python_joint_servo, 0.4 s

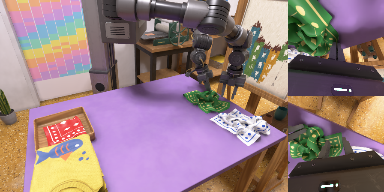R joints 87 10 -121 62 -61 12 -105, 613 -170 846, -1 0 -100, 95 -32 -1, 39. L joints 74 -8 -109 76 -58 -35 152, 537 -83 821, 43 -13 -89, 29 96 0, 2. Torso joints 789. Base. Camera 313 -1035 1335, -14 84 -52, 99 16 0
right.servo_j([1.513, 0.170, -2.108, 1.080, -1.060, 0.202, -1.838])
right.gripper.move(0.039)
left.servo_j([1.296, -0.141, -1.900, 1.321, -1.010, -0.619, 2.661])
left.gripper.move(0.002)
torso.move(0.789)
base.move(0.000, 0.000, 0.000)

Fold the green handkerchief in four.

right.servo_j([1.468, 0.155, -2.124, 1.046, -1.020, 0.186, -1.863])
left.gripper.move(0.000)
